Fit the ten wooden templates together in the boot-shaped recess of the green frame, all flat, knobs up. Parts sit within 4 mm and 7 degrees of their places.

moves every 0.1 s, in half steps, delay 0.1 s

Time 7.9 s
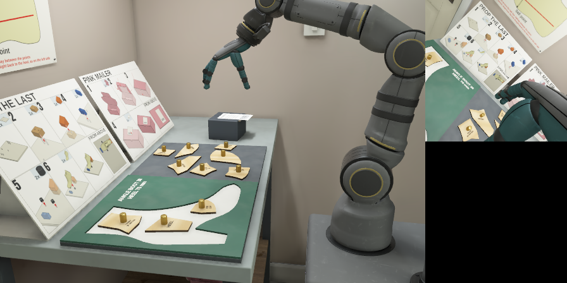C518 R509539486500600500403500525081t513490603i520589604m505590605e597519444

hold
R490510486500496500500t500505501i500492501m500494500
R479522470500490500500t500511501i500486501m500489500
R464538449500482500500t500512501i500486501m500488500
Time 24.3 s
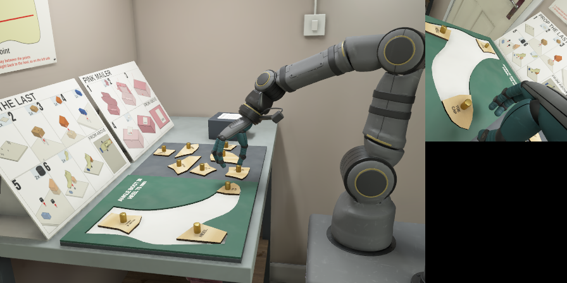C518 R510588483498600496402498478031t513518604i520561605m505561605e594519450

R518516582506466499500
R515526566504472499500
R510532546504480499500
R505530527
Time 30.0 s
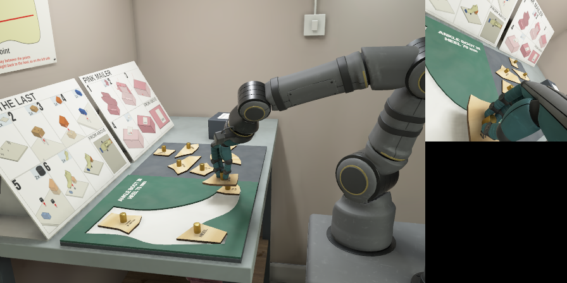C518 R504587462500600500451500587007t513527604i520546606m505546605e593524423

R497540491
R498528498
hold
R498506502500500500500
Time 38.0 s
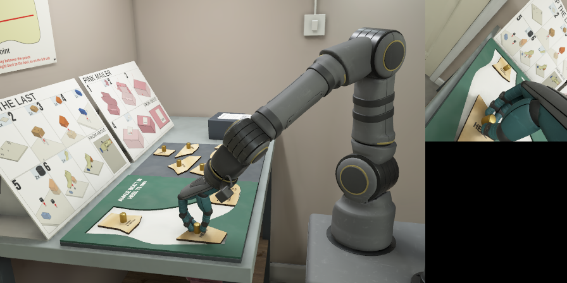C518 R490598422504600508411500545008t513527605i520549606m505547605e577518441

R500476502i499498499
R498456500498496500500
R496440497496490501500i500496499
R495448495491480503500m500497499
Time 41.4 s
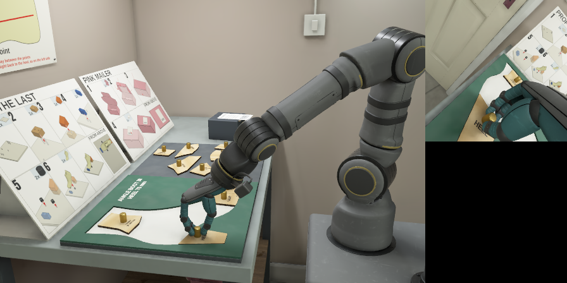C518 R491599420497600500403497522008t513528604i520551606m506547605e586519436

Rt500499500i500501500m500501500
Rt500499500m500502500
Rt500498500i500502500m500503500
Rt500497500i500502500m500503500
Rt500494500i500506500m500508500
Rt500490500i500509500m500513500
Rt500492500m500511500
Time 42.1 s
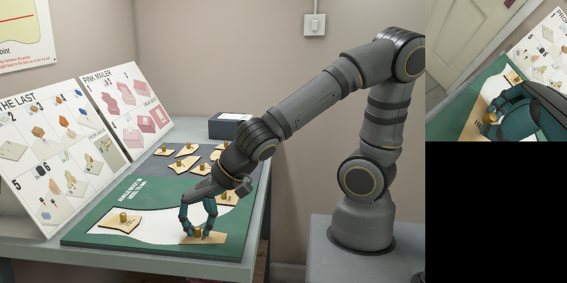C518 R491599420498600500403497522017t513524604i520556606m506553605e586519436

hold
hold
hold
R498496502
R499478504
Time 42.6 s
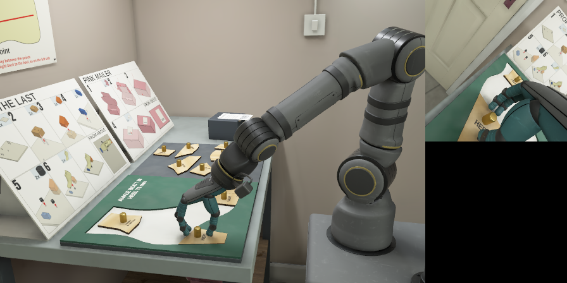C518 R491599420497600500403497522031t513518604i520562606m506562605e586519436

R500460510500502500500
R503448539500510500500
R508450572500520500500
R512462606500528498500
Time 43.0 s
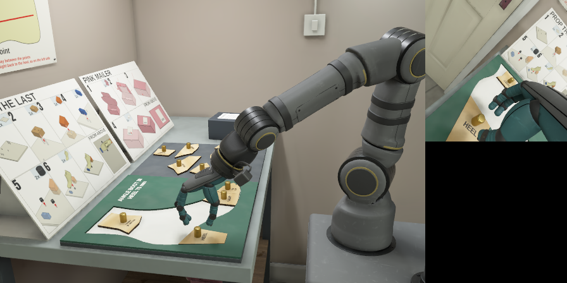C518 R491594421497600501403497524032t513517604i520562606m506562605e589519435

R515476626500532498500
R515488637500536498500
R516494643500536498500
R517498645500538498500
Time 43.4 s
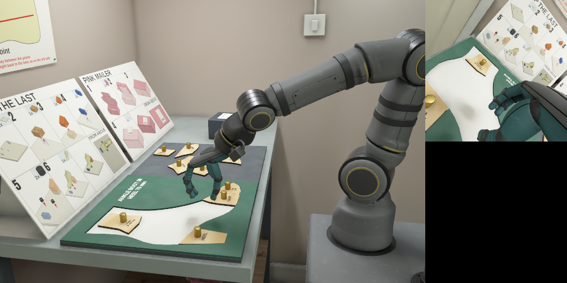C518 R494589442498600501409498542032t513517604i520562606m506562605e594520435

R517498645500538500500
R517500645500538500500
R517500645500538500500
R517500645500538498500
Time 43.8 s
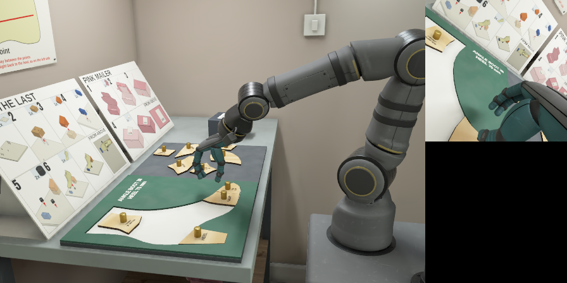C518 R497589466499600500420499560032t513517604i520562606m506562605e594520434

R517500645500538498500
R517500645500538498500
R517500645502536500500
R517500645502536500500
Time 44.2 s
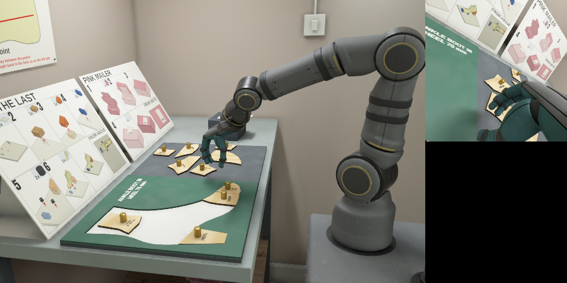C518 R500589489500600500434500575032t513517604i520562606m506562605e588519438

R517502645502538500500
R515502645500538500500
R516504643500538500500
R513510632500534500500
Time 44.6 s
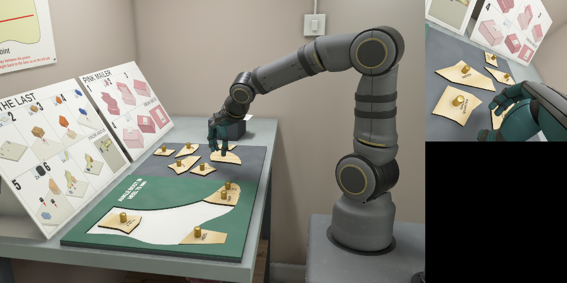C518 R503589509500600500449500586032t513517604i520562606m506562605e580518446

R514516618500530500500
R509522589502522500500
R505526562502516500500
R502520533
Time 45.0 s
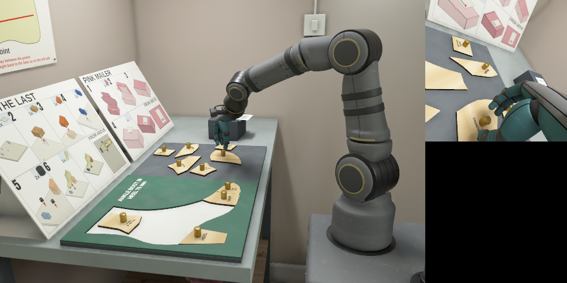C518 R506591530500600499466501594032t513517604i520562606m506562605e573519457

hold
hold
hold
hold
hold
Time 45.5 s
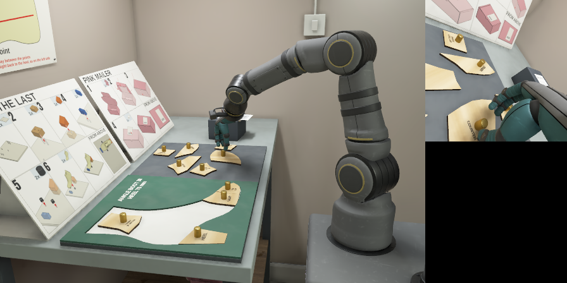C518 R506593533500600500469500595032t513517604i520562606m506562605e572519460

hold
hold
R500500498
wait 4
R500510502t500505500i500494500m500495500
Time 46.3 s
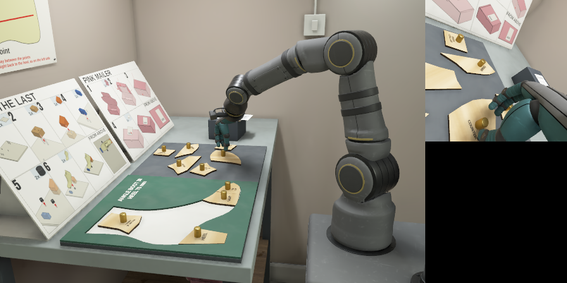C518 R506593533500600500468500595032t513517604i520562606m506562605e572519460

R500522502498500498500
R500526502i499494500m500495500
R498524500t500504500i499494500m500495500
R498516500i500494500m500495500
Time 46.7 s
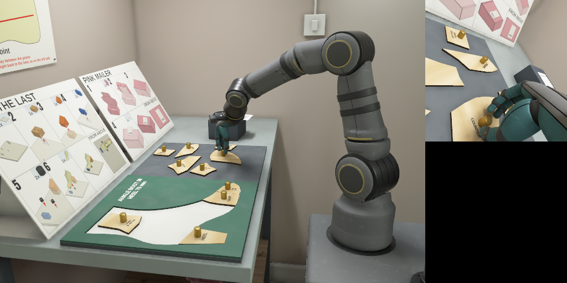C518 R506596533501600499469501595021t513522604i520556606m506557605e571520461

R498510500t499503500i500494500m500495500
Rt499503500i500494500m500494500
Rt500504500i500494500m500494500
Rt500504500i500493499m500494499
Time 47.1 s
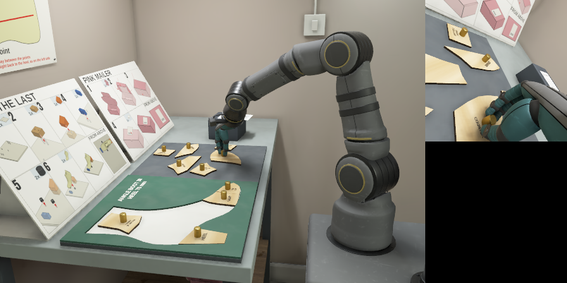C518 R506598533501600499468501595011t512525604i520549606m506550606e571520461

Rt500502500i500498499m500494499
Rt500503499i499497499m500499499
Rt501508498i499496499m499498499
hold
Rt501506499
R500490502t501506498
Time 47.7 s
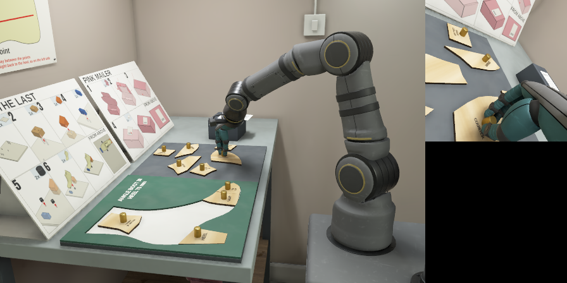C518 R506598533501600499468501595007t512527604i521546606m505547605e571520461

R500476498i499496498
R496456487500496500500
R489444468500488500500
R480446438500476500500
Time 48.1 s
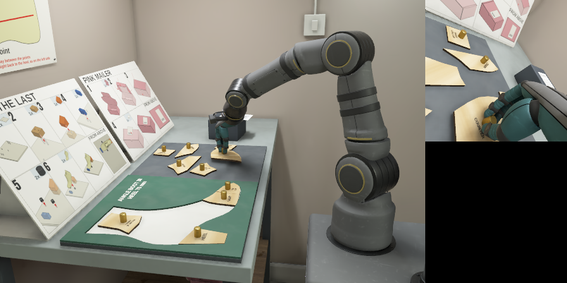C518 R506595532501600499468501595007t513527604i521546606m505547605e571520460

R473460410500464500500
R469476389500456500500
R466488382500452500500t501507498m500497498
R466494380500452500500t501508498i498496498
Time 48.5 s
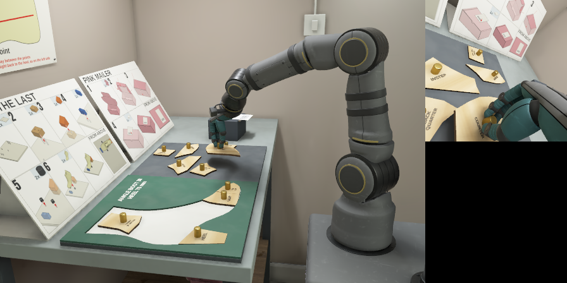C518 R502588520501600500453500588007t513527604i521546605m505547605e576518452

R466498380498452500500
R464498378498452500500m500497499
R464500378498452500500i499495499
R464500378498452500500
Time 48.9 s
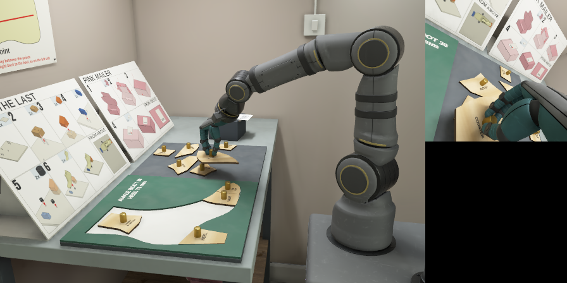C518 R496587500501600500431500572007t513527604i520546605m505547605e581518445

R464500378498452500500
R466500380498452500500
R466500380500452500500
R464500380500452500500
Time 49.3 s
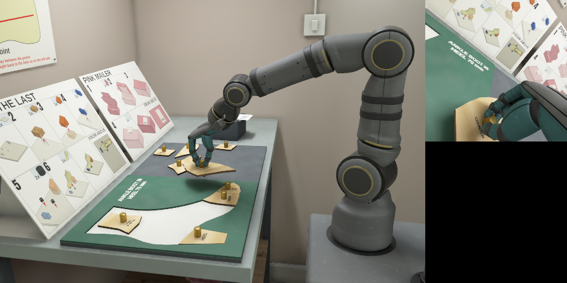C518 R490587480501600500414501551007t513527604i520546606m505547605e584518442

R464500378498452500500
R464500378498452500500
R464500380498452500500
R464500380498452500500
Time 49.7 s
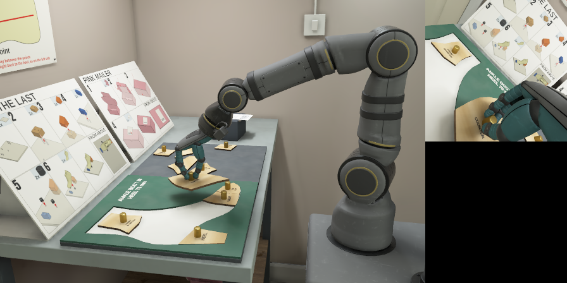C518 R484587461501600501403501526007t513527604i520546606m505547605e584518443

R464500380498452500500
R466504378498452500500
R466510382500452502500
R470520395500458502500
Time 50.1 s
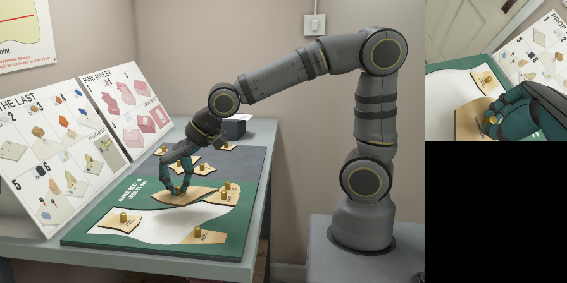C518 R478587441501600501400501499007t513527604i520546606m505547605e579518445

R474530414500464500500
R484536442498476500500
R491534470
R498524487
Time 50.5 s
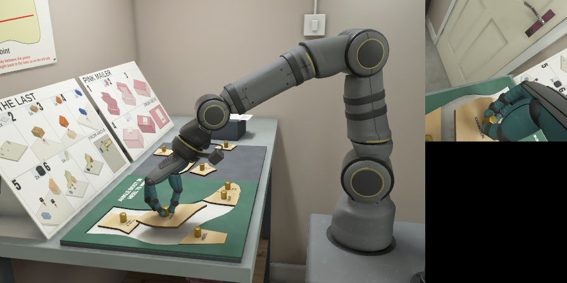C518 R474592426501600501402501478007t513527604i520546606m505547605e571518447

hold
R500504500
hold
Rt500507498
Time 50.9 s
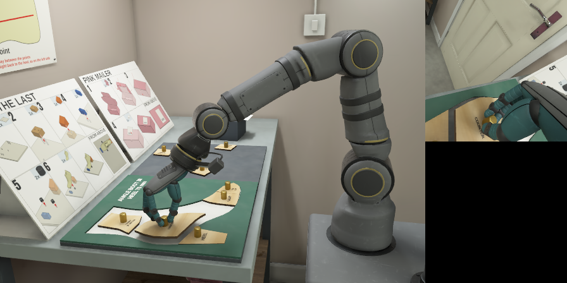C518 R474595424501600501403501476007t513527604i520546606m505547605e569519448

R500500502
R500500502498496502500
R500502502493488505500
R500502502491484507500
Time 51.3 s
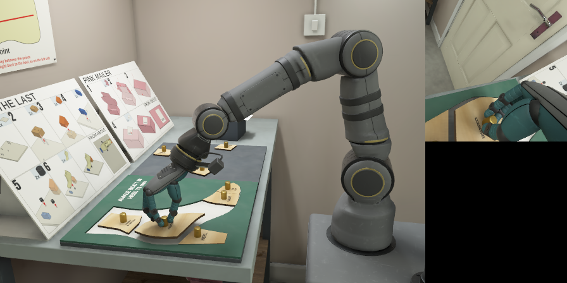C518 R474595424501600500403501476006t512527604i520546606m505547605e569519448

R500504502
R500506502
R500508500
R500508502
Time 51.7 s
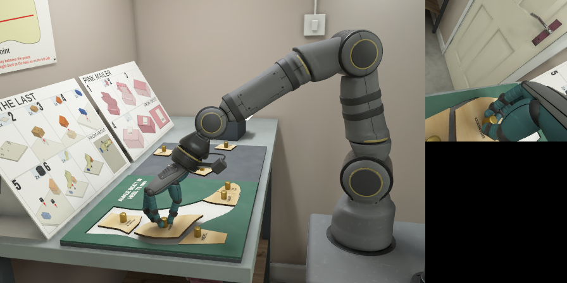C518 R473596424498600497405497469006t512527604i520546606m505547605e569519448

R500508502
R500508500
R501506496500504500500
R501504494500506500500
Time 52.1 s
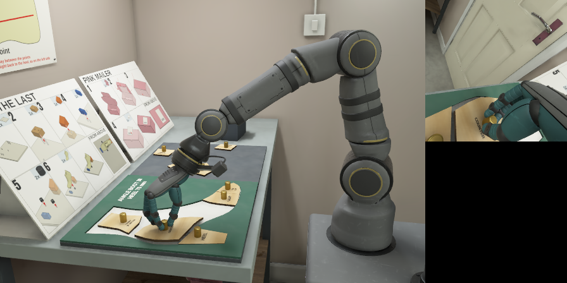C518 R473597424498600496405497469006t512527604i520546606m505547605e569519449

R501502494500506500500
R501502496500504500500
R500504498
R500504500500502500500
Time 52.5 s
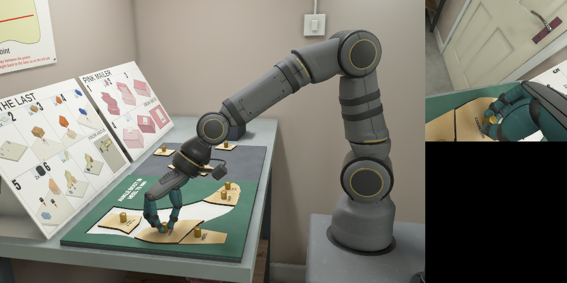C518 R474598423498600496404497471006t512527604i520546606m505547605e569519448

hold
hold
hold
hold
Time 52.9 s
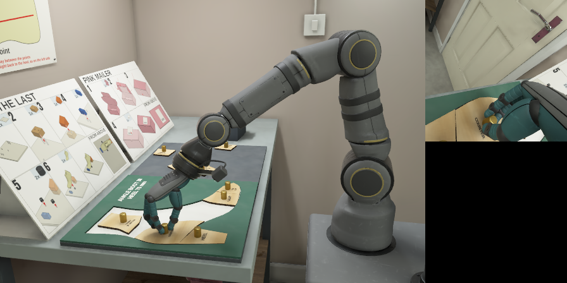C518 R474598423498600497404497472006t512527604i520546606m505547605e569519448

hold
hold
R500502502
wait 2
R500500502500502500500
R500500500500504500500
hold
R500502500
R500502500500502500500
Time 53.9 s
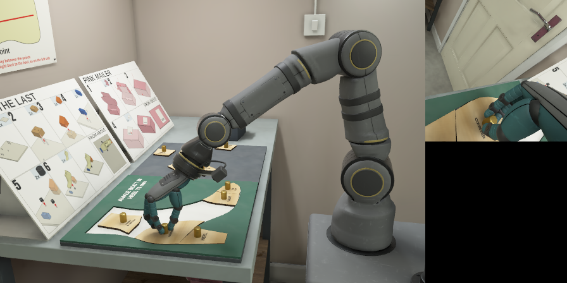C518 R474598423497600497404497474006t512527604i520546606m505547605e569519448

hold
hold
hold
hold
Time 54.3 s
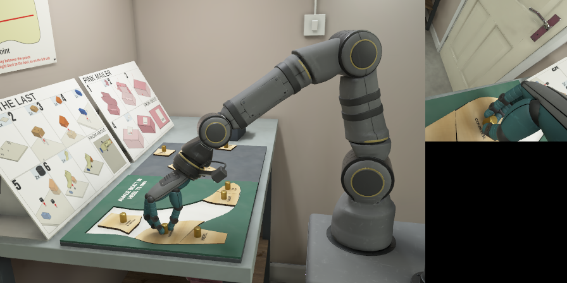C518 R474598423497600497403496475006t512527604i520546606m505547605e569519448

Rt500504499i499497499m500499499
Rt501500500i500499500m500499500
Rt500499500i500501500m500501500
Rt500498500i500502500m500502500
Rt500498500i500503500m500502500
Rt500497500i500503500m500503500
Rt500492500i500512500m500510500
Rt501491500i500513499m500512500
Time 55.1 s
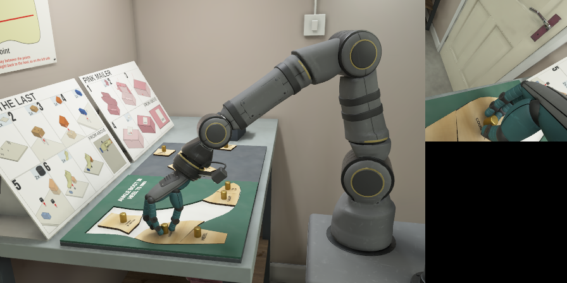C518 R474599423497600497403497475012t512524604i520549606m505550605e569519448

Rt501494500m500509500
Rt501498500
hold
hold
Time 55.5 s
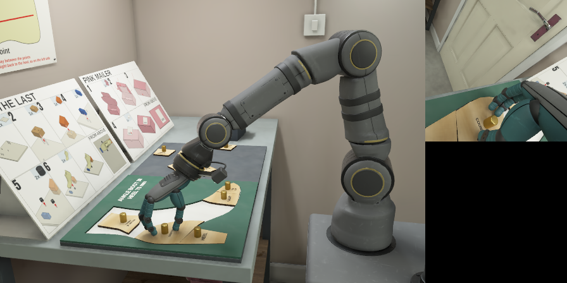C518 R474599423497600497403497475031t512517604i520560605m505561605e569519448

R499488504
R501468506
R501452527500502500500
R502448559500506500500
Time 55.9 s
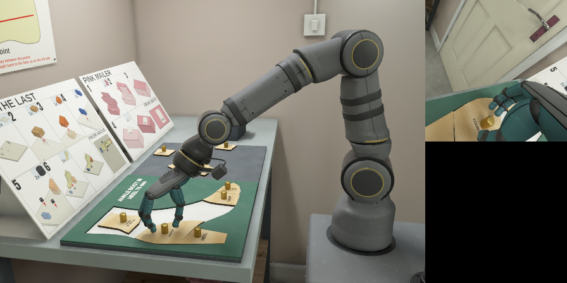C518 R474596423497600497403497475032t513517604i520561605m505561605e570519448

R502456596500510500500
R501470624500512498500
R502482640500514498500
R503492647500514498500
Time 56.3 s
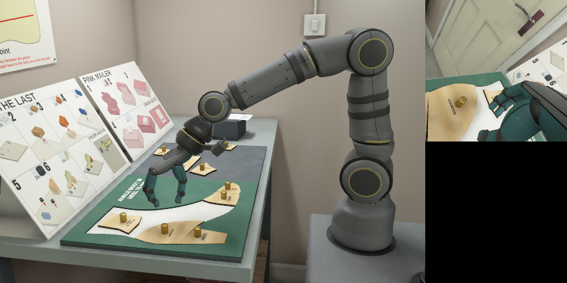C518 R474590435497600497402497479032t513517604i520561605m505561605e574518447

R503498649502516498500
R502500651502516498500
R502500651502516498500
R502500651502516500500
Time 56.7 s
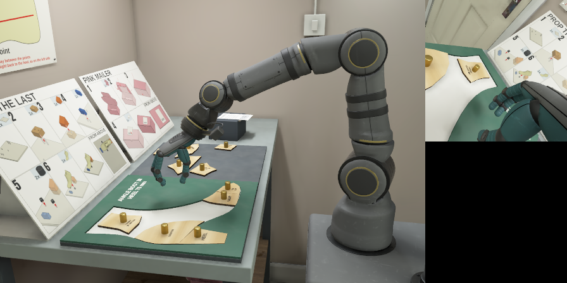C518 R475589462498600498401498488032t513517604i520561605m505561605e574518450

R504500651502516500500
R504500651502516498500
R502500651502514498500
R502500651500514498500e467518559
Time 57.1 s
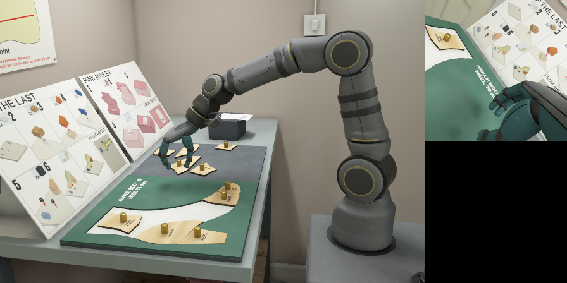C518 R476589486498600499400498497032t513517604i520561605m505561605e570519455

R502500651500514500500e468524566
R504500651502516500500
R504500651502516500500
R503500649502516498500
